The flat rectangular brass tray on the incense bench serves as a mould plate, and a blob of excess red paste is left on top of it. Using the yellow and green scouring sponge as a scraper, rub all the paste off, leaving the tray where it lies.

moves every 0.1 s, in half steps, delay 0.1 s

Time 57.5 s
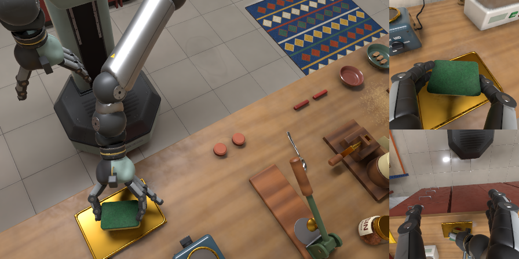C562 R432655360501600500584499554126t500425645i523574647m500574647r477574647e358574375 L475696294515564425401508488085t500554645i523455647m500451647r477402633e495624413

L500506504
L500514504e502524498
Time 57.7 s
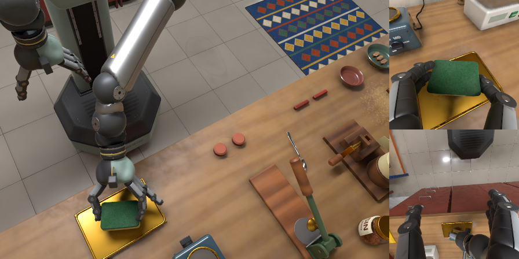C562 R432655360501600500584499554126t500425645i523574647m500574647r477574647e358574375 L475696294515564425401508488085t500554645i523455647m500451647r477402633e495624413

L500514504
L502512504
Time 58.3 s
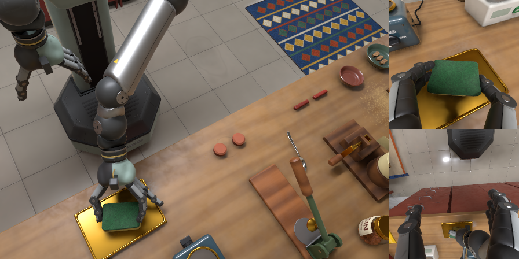C562 R432655360501600500584499554126t500425645i523574647m500574647r477574647e358574375 L475700294515564425401508487085t500554645i523455647m500451647r477402633e496628413

L494500503
L492500501
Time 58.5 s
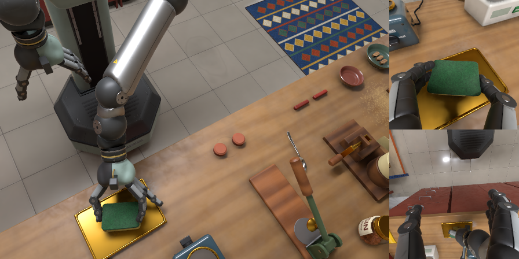C562 R432655360501600500584499554126t500425645i523574647m500574647r477574647e358574375 L475701294515564425401508487085t500554645i523455647m500451647r477402633e496628413

L498500502
L508500503
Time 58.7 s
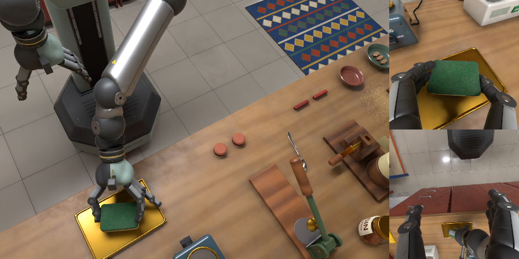C562 R432655360501600500584499554126t500425645i523574647m500574647r477574647e358574375 L474701294514564425401508488085t500554645i523455647m500451647r477402633e495628413

L513500505
L509500505
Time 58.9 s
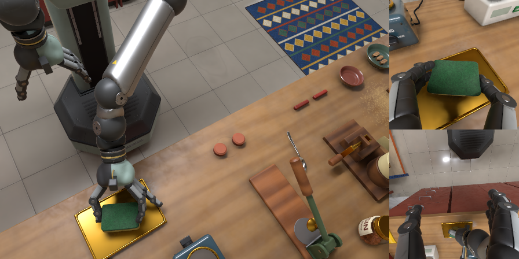C562 R432655360501600500584499554126t500425645i523574647m500574647r477574647e358574375 L475701294515564425401508487085t500554645i523455647m500451647r477402633e495628413

L503500506
L494500505
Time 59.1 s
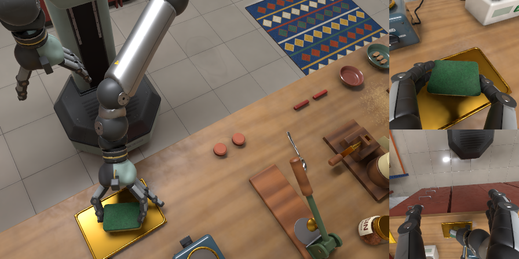C562 R432655360501600500584499554126t500425645i523574647m500574647r477574647e358574375 L476701294515564425401508487085t500554645i523455647m500451647r477402633e496628413

L490500503
L490500501
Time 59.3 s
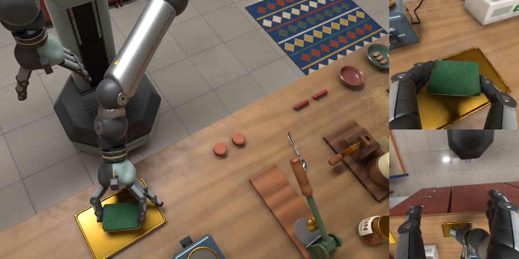C562 R432655360501600500584499554126t500425645i523574647m500574647r477574647e358574375 L475702294515564425401508487085t500554645i523455647m500451647r477402633e496628413

L498500500
L508500501
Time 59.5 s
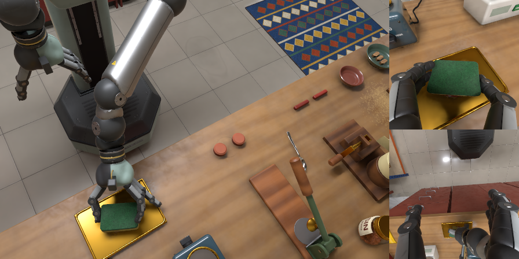C562 R432655360501600500584499554126t500425645i523574647m500574647r477574647e358574375 L474702294514564425401508488085t500554645i523455647m500451647r477402633e495629413

L513500505
L511500507
